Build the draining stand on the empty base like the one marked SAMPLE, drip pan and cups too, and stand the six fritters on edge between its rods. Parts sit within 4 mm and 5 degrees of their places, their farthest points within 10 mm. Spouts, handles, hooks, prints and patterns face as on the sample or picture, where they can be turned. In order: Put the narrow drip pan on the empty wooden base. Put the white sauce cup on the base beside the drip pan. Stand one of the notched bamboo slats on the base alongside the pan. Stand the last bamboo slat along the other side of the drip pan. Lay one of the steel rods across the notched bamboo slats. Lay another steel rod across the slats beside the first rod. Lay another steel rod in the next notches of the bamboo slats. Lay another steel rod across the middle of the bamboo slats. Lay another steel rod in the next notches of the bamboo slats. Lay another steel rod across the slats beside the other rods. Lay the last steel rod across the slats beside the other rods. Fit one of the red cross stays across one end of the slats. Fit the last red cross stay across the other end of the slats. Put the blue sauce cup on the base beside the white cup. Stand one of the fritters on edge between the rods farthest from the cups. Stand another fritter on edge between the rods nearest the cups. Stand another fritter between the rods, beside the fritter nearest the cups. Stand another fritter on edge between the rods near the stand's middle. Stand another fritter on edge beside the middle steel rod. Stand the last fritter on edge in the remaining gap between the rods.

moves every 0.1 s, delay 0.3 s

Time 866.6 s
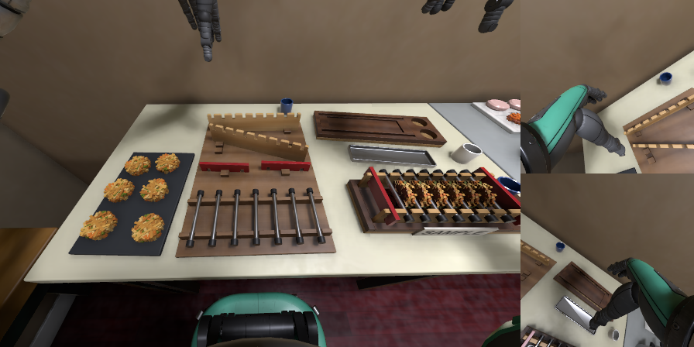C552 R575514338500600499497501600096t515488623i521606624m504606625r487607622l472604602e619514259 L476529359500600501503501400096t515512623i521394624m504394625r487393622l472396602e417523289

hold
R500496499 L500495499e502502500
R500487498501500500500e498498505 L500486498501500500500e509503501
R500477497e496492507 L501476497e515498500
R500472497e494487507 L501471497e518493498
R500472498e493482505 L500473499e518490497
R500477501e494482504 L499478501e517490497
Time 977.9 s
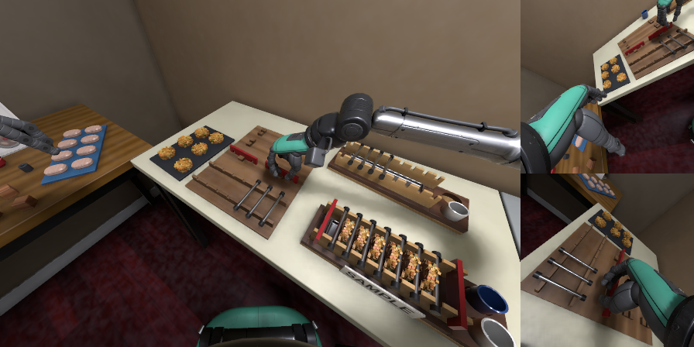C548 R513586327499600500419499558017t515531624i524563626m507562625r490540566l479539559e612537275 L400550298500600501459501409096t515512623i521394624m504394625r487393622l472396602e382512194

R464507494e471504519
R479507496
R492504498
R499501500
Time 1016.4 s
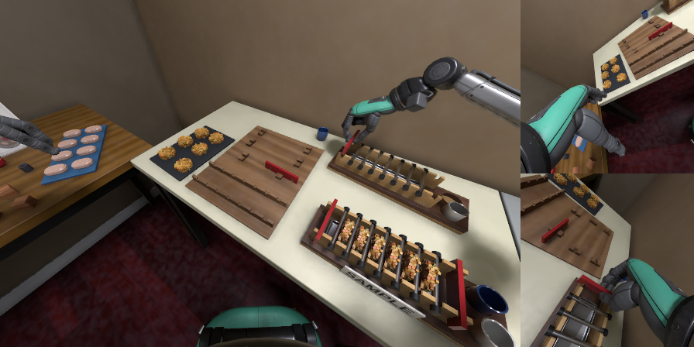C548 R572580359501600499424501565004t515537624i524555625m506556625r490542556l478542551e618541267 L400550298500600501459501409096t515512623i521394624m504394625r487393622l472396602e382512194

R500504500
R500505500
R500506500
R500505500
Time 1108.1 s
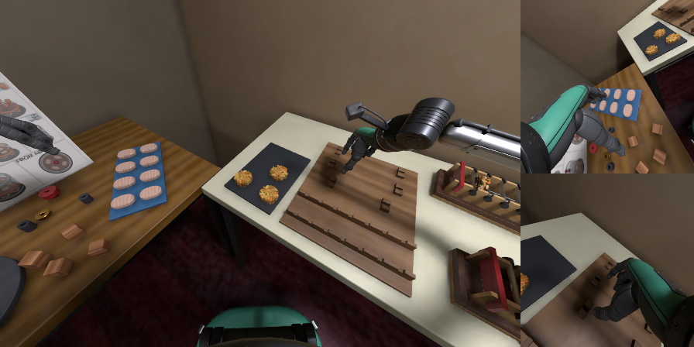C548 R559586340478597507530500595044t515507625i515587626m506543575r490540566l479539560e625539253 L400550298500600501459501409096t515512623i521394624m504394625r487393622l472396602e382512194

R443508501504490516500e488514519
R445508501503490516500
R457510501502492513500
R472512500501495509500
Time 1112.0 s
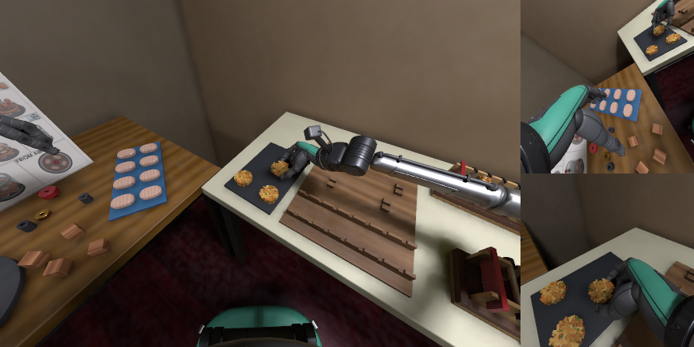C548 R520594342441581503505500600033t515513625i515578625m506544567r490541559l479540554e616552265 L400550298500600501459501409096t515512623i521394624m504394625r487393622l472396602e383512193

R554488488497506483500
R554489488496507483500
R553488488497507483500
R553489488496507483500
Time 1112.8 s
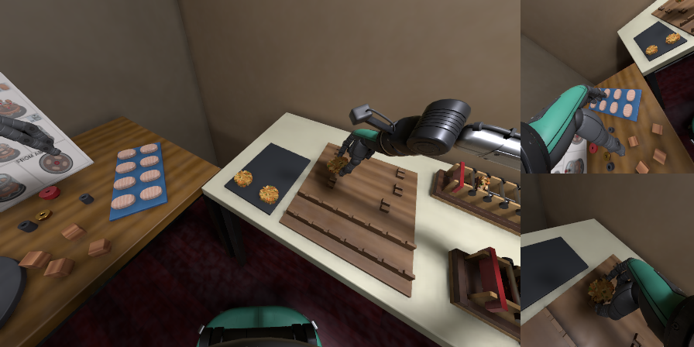C548 R559582333479598505523500597033t515513625i515578625m506544567r490541559l479540554e627537248 L400550298500600501459501409096t515512623i521394624m504394625r487393622l472396602e382512194

R553489489494507483500
R553490489494507484500
R554490489494507484500
R554490489493507484500
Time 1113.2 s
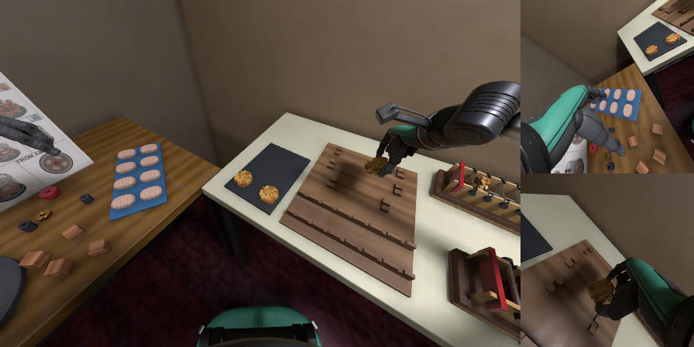C548 R582578329502600499532500595033t515514624i515578625m506544567r490542559l478541553e628533240 L400550298500600501459501409096t515512623i521394624m504394625r487393622l472396602e382512194

R553490489493507484500
R553490489492507484500
R553490490492507485500
R554492490492507485500
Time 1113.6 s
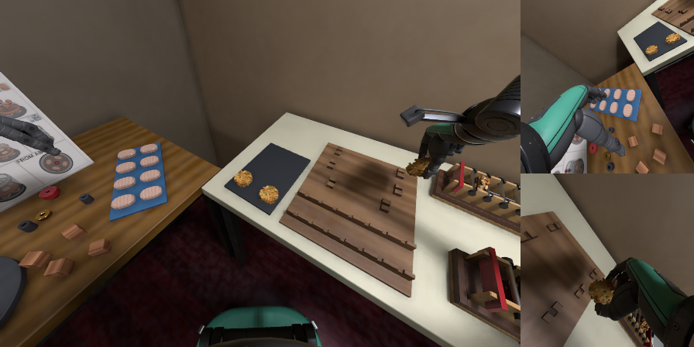C548 R607573323525596488542500591033t516514624i515578625m506544567r490542559l478541553e629531233 L400550298500600501459501409096t515512623i521394624m504394625r487393622l472396602e382512194

R554495489492507485500
R554498489491507485500
R555500490491507485500
R555502490490507485500
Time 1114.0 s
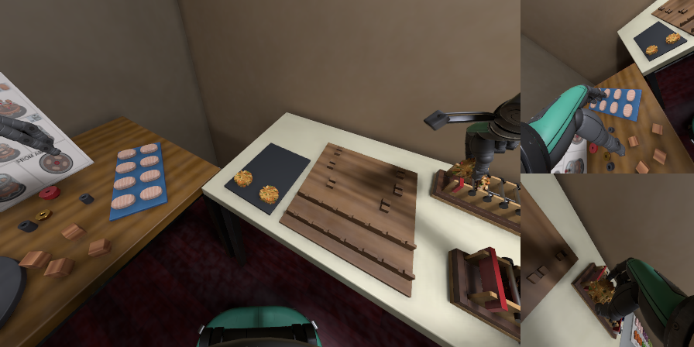C548 R629569318543587475550501586033t516514624i515578625m506544567r490542559l478541553e629529230 L400550298500600501459501409096t515512623i521394624m504394625r487393622l472396602e382512194

R554504490490507485500t501505500
R550511491490506486500
R544519492492505488500
R528525495495503493500
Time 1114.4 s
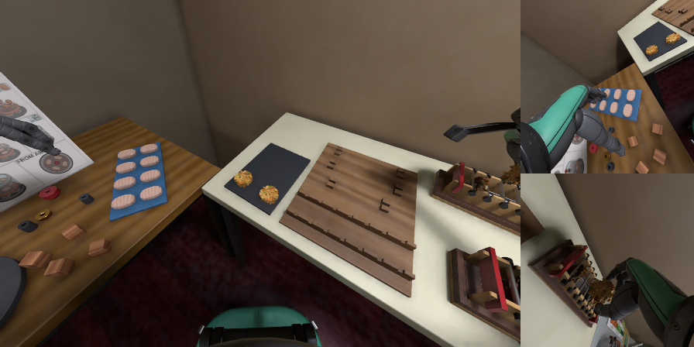C548 R651569313555572459559501581033t516514624i515578625m506544567r490542559l478541553e629530231 L400550298500600501459501409096t515512623i521394624m504394625r487393622l472396602e382512194

R511525498
R501518500
hold
hold
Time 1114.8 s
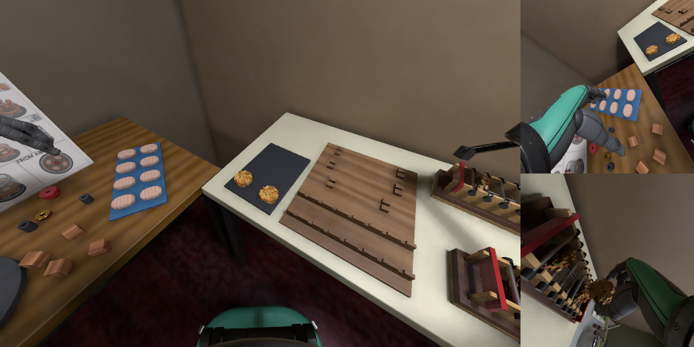C548 R666576310561560448564501577033t516514625i515578625m506544567r490542559l478541553e629531233 L400550298500600501459501409096t515512623i521394624m504394625r487393622l472396602e382512194

hold
hold
R499502501499500498500
R498503502497500496500
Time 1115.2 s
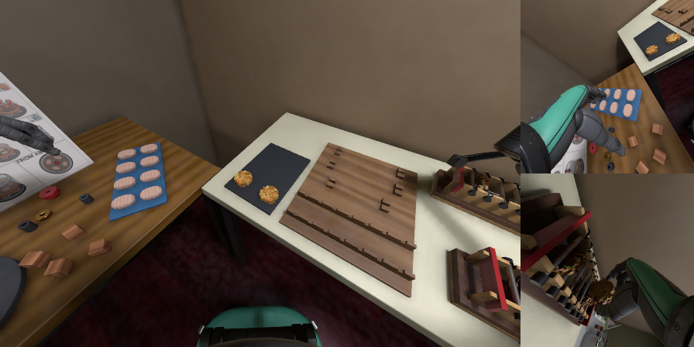C548 R666579310561560449564500577033t516514625i515578625m506544567r490542559l478541553e629531233 L400550298500600501459501409096t515512623i521394624m504394625r487393622l472396602e382512194

R498504502496500496500
R498504502497500496500
R499506501497500496500
R498507501497500496500
R499509501
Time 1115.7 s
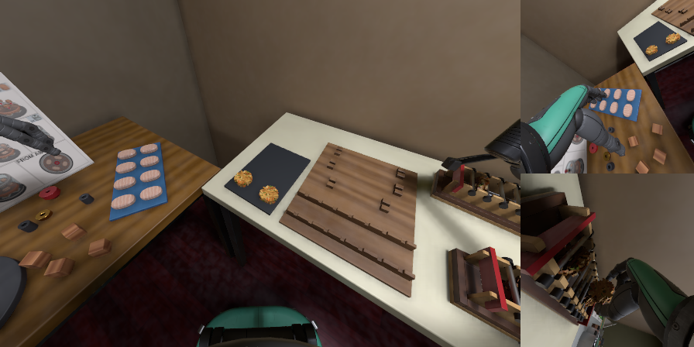C548 R666580311564556447564500577033t516514625i515578625m506544567r490542559l478541553e629533235 L400550298500600501459501409096t515512623i521394624m504394625r487393622l472396602e382512194

R500511501
R500512500
R500511500
R500507500
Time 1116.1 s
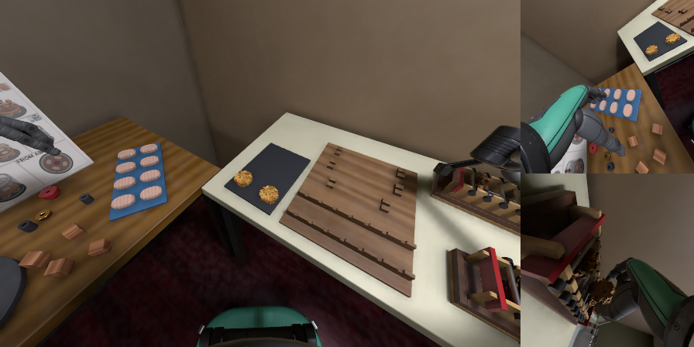C548 R666583311566551445564500577033t516514625i515578625m506544567r490542559l478541553e629535237 L400550298500600501459501409096t515512623i521394624m504394625r487393622l472396602e382512194

hold
hold
hold
Rt500503500i500497500
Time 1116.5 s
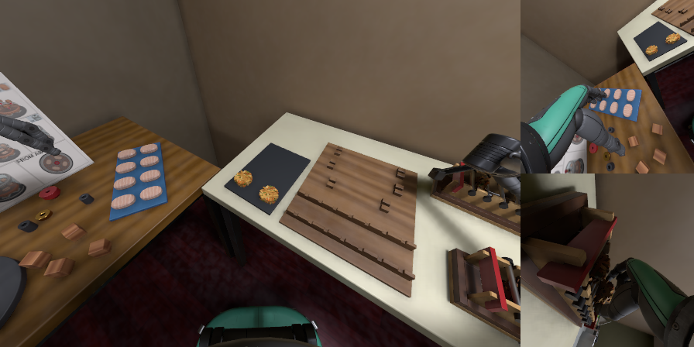C548 R666587311566551445564500577033t516514625i515578625m506544567r490542559l478541553e629536238 L400550298500600501459501409096t515512623i521394624m504394625r487393622l472396602e382512194

Rt499500500i500499500
Rt500499500i500501500
Rt500498500i500502500
Rt500498500i500502500
Rt500497500i500503500
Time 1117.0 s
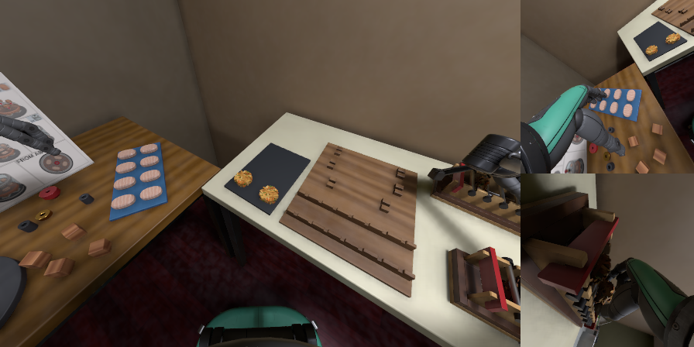C548 R666587311566551445564500577034t516513625i515579625m506544567r490542559l478541553e629536238 L400550298500600501459501409096t515512623i521394624m504394625r487393622l472396602e382512194

Rt501495500i500503500
Rt501495500
Rt501495500
Rt501495500
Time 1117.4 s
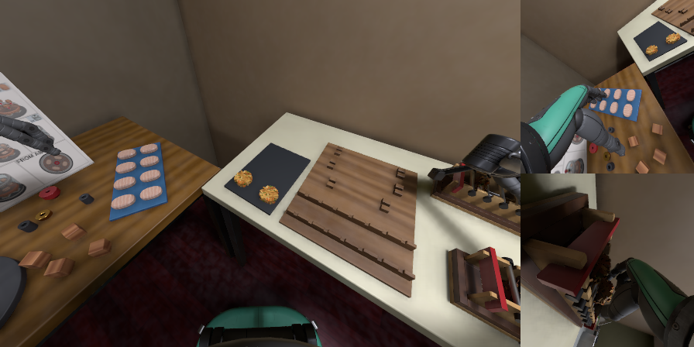C548 R666587311566551445564500577037t515512625i515581625m506544567r490542559l478541553e629536238 L400550298500600501459501409096t515512623i521394624m504394625r487393622l472396602e382512194

Rt501495500
Rt501495500
hold
Rt502495500
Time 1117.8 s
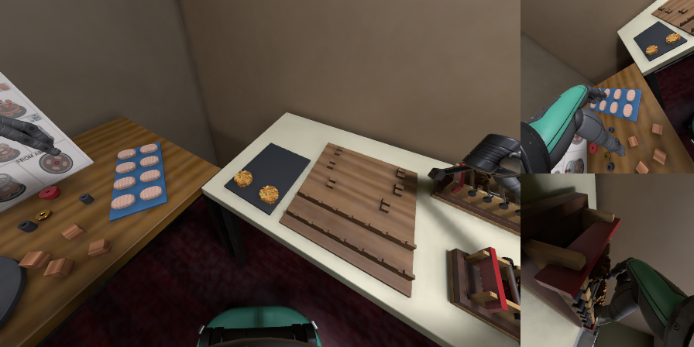C548 R666587311566551445564500577040t515510625i515583625m506544567r490542559l478541553e629536238 L400550298500600501459501409096t515512623i521394624m504394625r487393622l472396602e382512194

Rt502495499
hold
R499499499
Rt502495500
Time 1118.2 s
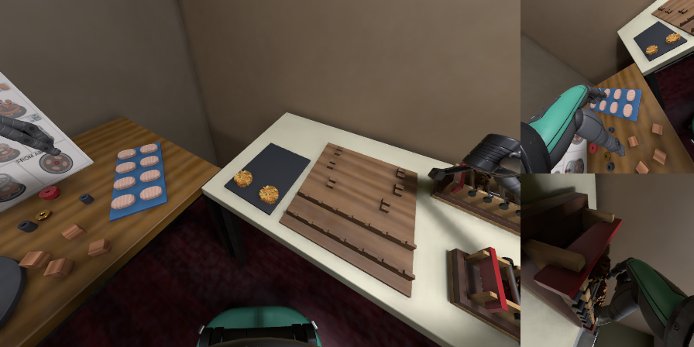C548 R666587311566551445564500577041t515509624i515583625m506544567r490542559l478541553e629536238 L400550298500600501459501409096t515512623i521394624m504394625r487393622l472396602e382512194

hold
hold
hold
Rt501501500
hold
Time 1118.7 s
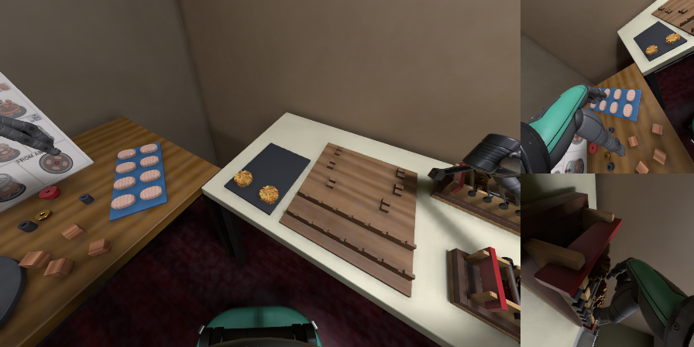C548 R665587311566551445564500577045t516504624i515583625m506544567r490542559l478541553e629536238 L400550298500600501459501409096t515512623i521394624m504394625r487393622l472396602e383512194

Rt499507500i500494500m500499508r500498508l501498506
Rt499512500i500489500
Rt499513500i500494500
Rt499511500i500495500l500500502
Rt500501500i500497499m500500499r500501499l499500500
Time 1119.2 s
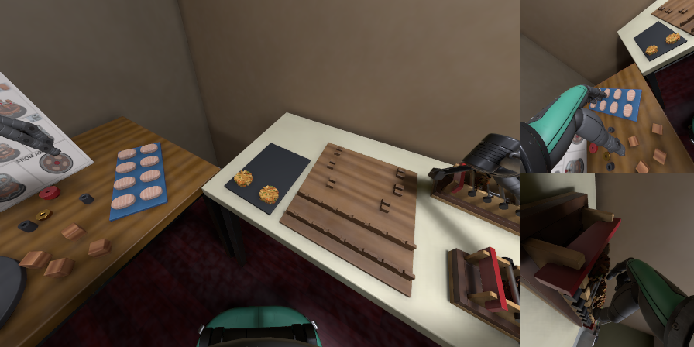C548 R665587311566551445564500577043t516506624i515582625m506544568r490541560l479541554e629536238 L400550298500600501459501409096t515512623i521394624m504394625r487393622l472396602e382512194

Rt500499500i500495499m500500498r500501498l500500499
Rt500501500i500499500m500501500r499500500l500500501
Ri500499500m500500501l501500500
Rm500500499r500500499l500500499
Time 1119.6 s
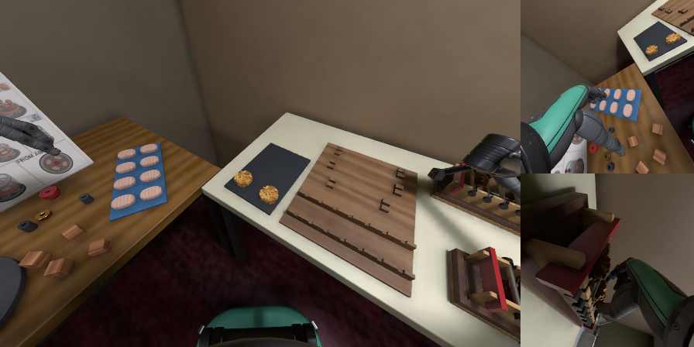C548 R665587311566551445564500577026t515518624i515573625m506543574r490540566l478539559e629536238 L400550298500600501459501409096t515512623i521394624m504394625r487393622l472396602e382512194

Rt500502500i500498500m500500498r500501498l500500498
Ri500498500m500500497r500500497l500500498
Ri500498500r500500498
Rt500502500i500498500
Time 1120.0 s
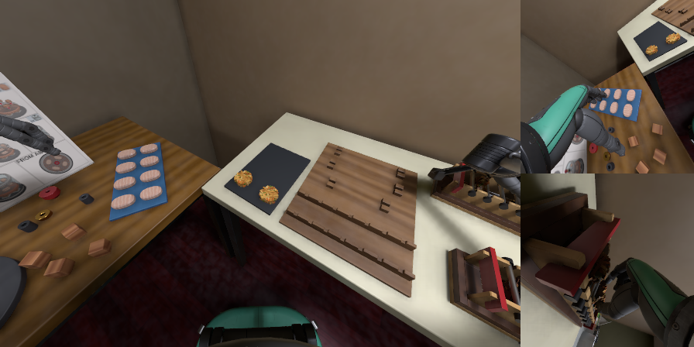C548 R665587311566551445564500577024t515519624i515572625m506543573r490540565l479539559e629536238 L400550298500600501459501409096t515512623i521394624m504394625r487393622l472396602e382512194

Ri500498500m500500499
Ri500498500l501501499
Rt500502500i500497500
hold
Rt500501500i500499500
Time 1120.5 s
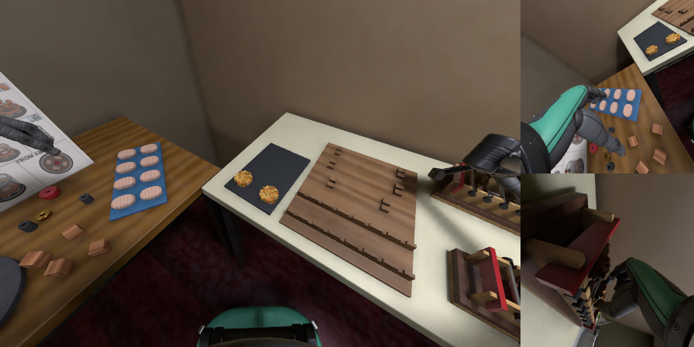C548 R665587311566551445564500577022t515520624i515571625m507544570r490540563l479539557e629536238 L400550298500600501459501409096t515512623i521394624m504394625r487393622l472396602e382512194

R500499500
R500496500t500499500i500501500
R500487500t500498500i500502500
R496478501501499501500t500496500i500505500m500500501r500500501l500500501
R481477507503497505500t500491500i500510500m500500502r500500502l500500502
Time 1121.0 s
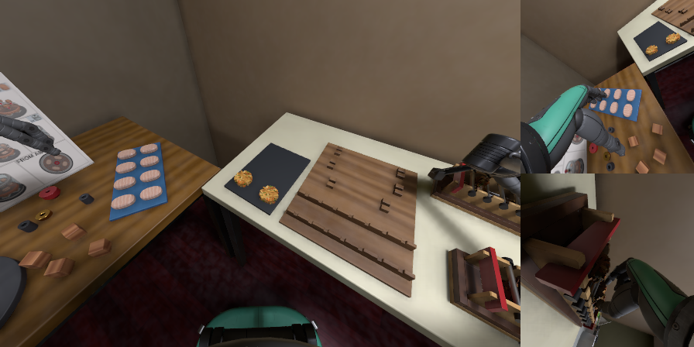C548 R665587311566551445564500577022t515521624i515571625m507543570r490540563l479540556e629536238 L400550298500600501459501409096t515512623i521394624m504394625r487393622l472396602e382512194

R465481514506494509500t500487500i500514500m500500503
R453489518508492512500m500500503r500500502
R448494519510492513500l500499501
R445497519510492514500r500500501
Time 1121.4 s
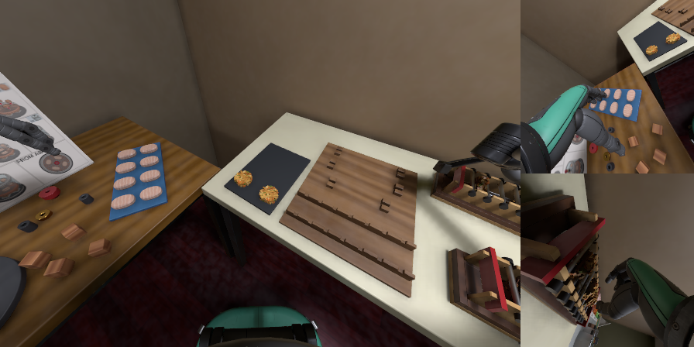C548 R663580312566554447562500578028t515517624i515576625m507543571r490540563l479540557e629534237 L400550298500600501459501409096t515512623i521394624m504394625r487393622l472396602e382512194

R445498518509492515500r500500501
R445499517508492515500l500500501
R445500516508492515500
R444501515507492515500
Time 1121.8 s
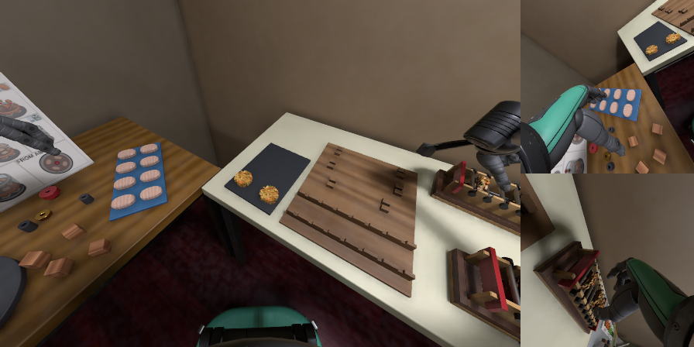C548 R643578320560570462553500584044t515506624i515587625m506543574r490540565l479539559e629534238 L400550298500600501459501409096t515512623i521394624m504394625r487393622l472396602e382512194

R445503514507491515500
R445504513507491516500
R445505511506492516500
R444505510505492516500
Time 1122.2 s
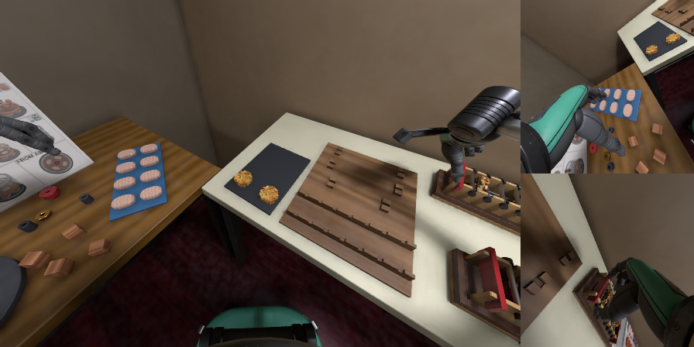C548 R620578327548585477544500590045t515506624i515587625m506543574r490540566l478539560e628536242 L400550298500600501459501409096t515512623i521394624m504394625r487393622l472396602e382512194

R444506510505492515500e495505516
R445506509505492516500
R445505508505492516500
R444505506504492516500
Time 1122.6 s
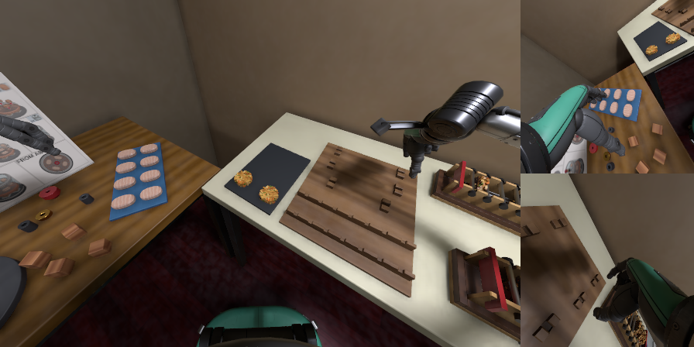C548 R594581333528595490531501595045t515506624i515587625m506543574r490540566l478539560e626539248 L400550298500600501459501409096t515512623i521394624m504394625r487393622l472396602e382512194

R444505506504492516500
R444506505503492516500
R444506505502492516500
R443505504502492516500
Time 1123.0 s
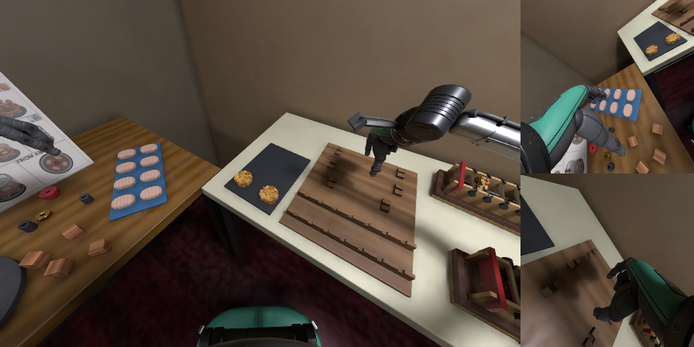C548 R574583336510599497522500598045t515506624i515587625m506543574r490540566l478539560e625541253 L400550298500600501459501409096t515512623i521394624m504394625r487393622l472396602e382512194

R443506503502492515500
R444506502502492515500e486515518
R444506501501493516500e485514518
R444506500500493516500
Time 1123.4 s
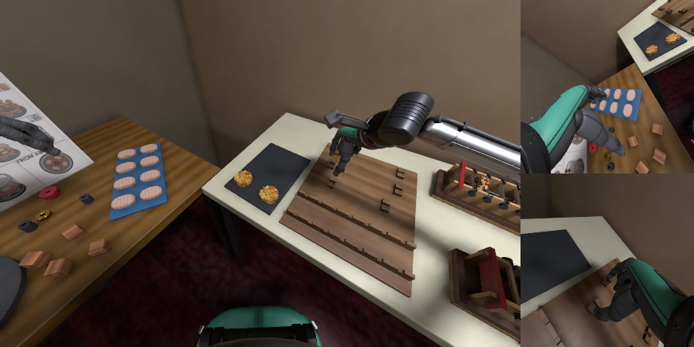C548 R550585338489599500511501599045t515506624i515587625m506543574r490540566l478539560e620547260 L400550298500600501459501409096t515512623i521394624m504394625r487393622l472396602e382512194

R443507499500493515500
R443506499500492515500
R444506499500492515500
R444506497499493515500
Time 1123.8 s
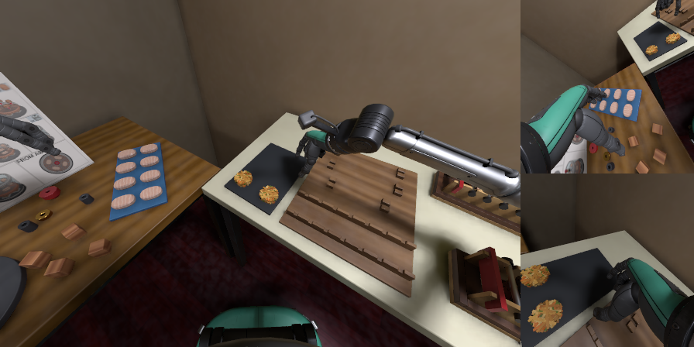C548 R527588339468595499501501600045t515506624i515587625m506543574r490540566l478539560e614554268 L400550298500600501459501409096t515512623i521394624m504394625r487393622l472396602e382512194

R447507497499494514500e475518514
R459510497499495511500
R474511499500497507500
R489508499
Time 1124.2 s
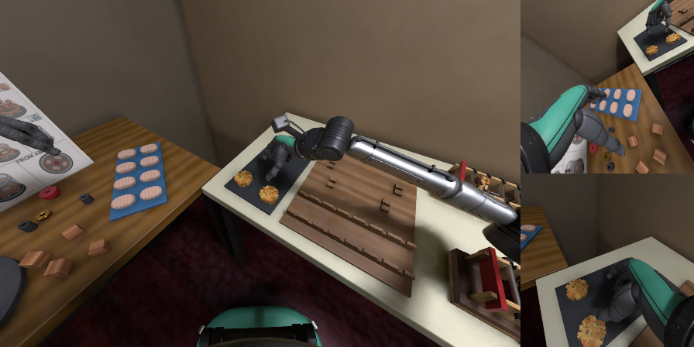C548 R501590338448585494489501599045t515506624i515587625m506543574r490540566l478539560e602564276 L400550298500600501459501409096t515512623i521394624m504394625r487393622l472396602e382512194

R497503500
hold
hold
R500500500500499500500
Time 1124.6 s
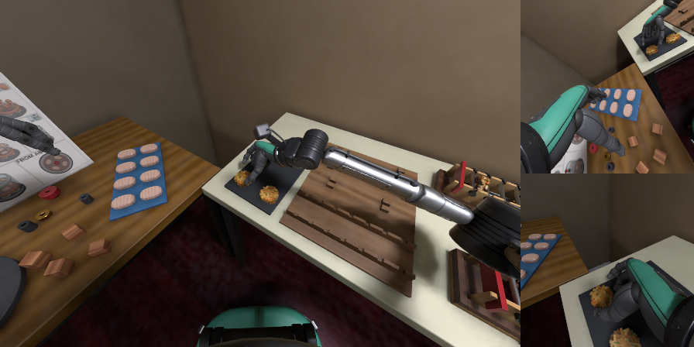C548 R491593337441581491485500599045t515506624i515587625m506543574r490540566l478539560e598567277 L400550298500600501459501409096t515512623i521394624m504394625r487393622l472396602e383512193

hold
hold
hold
Re502495502
Re505485505
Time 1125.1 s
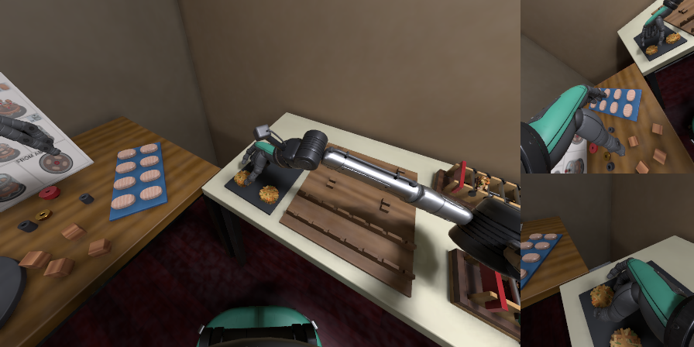C548 R491593337441580491484500599045t515506624i515587625m506543574r490540566l478539560e598567277 L400550298500600501459501409096t515512623i521394624m504394625r487393622l472396602e382512194

Re507476508
Re507473509
Re506473509
Re504474508
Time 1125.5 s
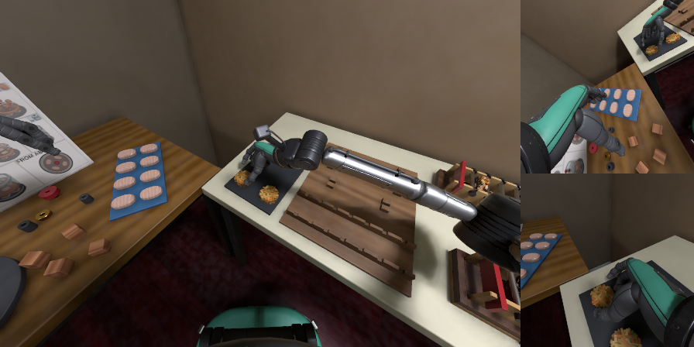C548 R491594337441580491484500599045t515506624i515587625m506543574r490540566l478539560e599565278 L400550298500600501459501409096t515512623i521394624m504394625r487393622l472396602e382512194

Re503480505
hold
hold
R500507500500501500500
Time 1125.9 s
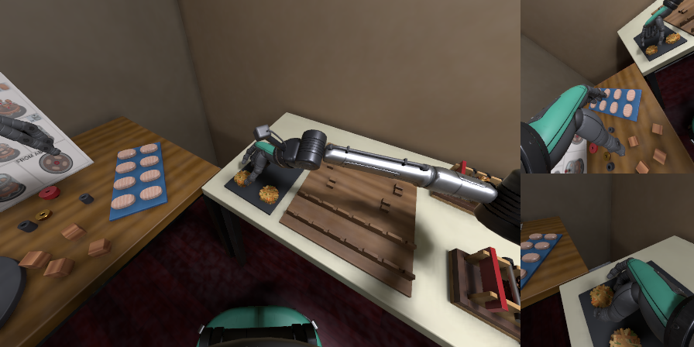C548 R491594337441580491485500599045t515506624i515587625m506543574r490540566l478539560e601553282 L400550298500600501459501409096t515512623i521394624m504394625r487393622l472396602e382512194

R500515500500502501500
R500519499
R500517499500501500500
R500510500
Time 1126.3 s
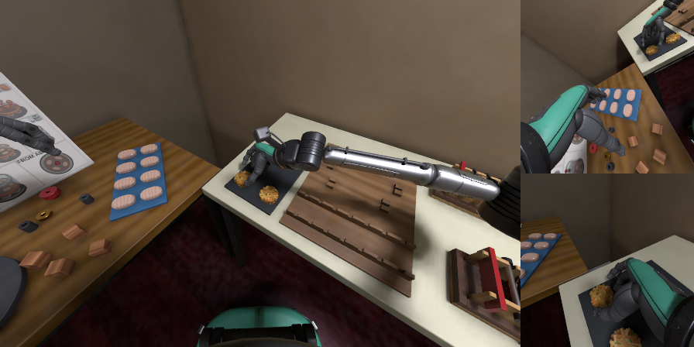C547 R491596337441580492486500599045t515506624i515587625m506543574r490540566l478539560e601554282 L400551298500600501459501409096t515512623i521394624m504394625r487393622l472396602e382512194

hold
R500500500
Rt500501500
hold
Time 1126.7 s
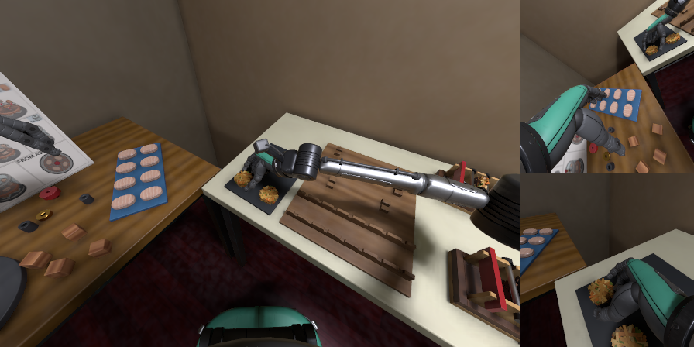C547 R491601337441580492487500599045t515506624i515587625m506543574r490540566l478539560e601556281 L400551298500600501459501409096t515512623i521394624m504394625r487393622l472396602e382512194

Rt500505500i500495500
Rt500511500i500489500
Rt500512500i500488500
Rt499511500i500490500
Rt499500500i501498500
Rt500504499i501495499m500500498r500500498l501500498
Rm500500497r500500497
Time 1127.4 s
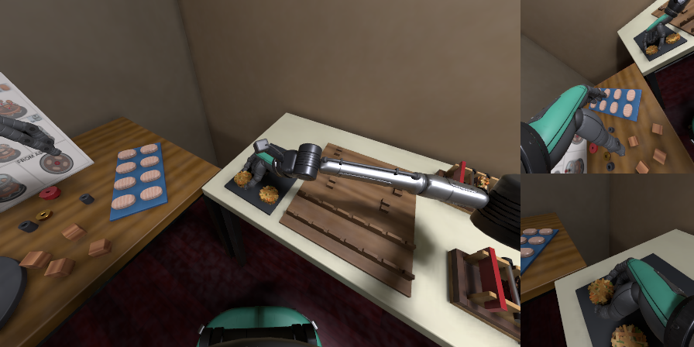C547 R491601337441580492487500599035t516512625i515579626m506543574r490540566l478539560e601556282 L400551298500600501459501409096t515512623i521394624m504394625r487393622l472396602e382512194

Rt500506499i501493499m500500497l501500497
Rt499507500i500494500m500500497r500500497
Rm500500497r500500497l500500498
Rm500500497r500500497l500500498
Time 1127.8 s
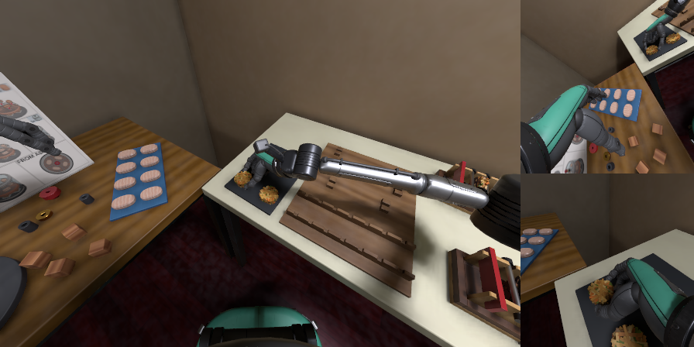C547 R491601337441580492487500599034t516512624i515578625m507543572r490540564l479539558e601556281 L400551298500600501459501409096t515512623i521394624m504394625r487393622l472396602e382512194

R501498500
R503489500i501494499m500501498r500501498l500501498
R508479501500501498500
R524475502501503494500e514479496
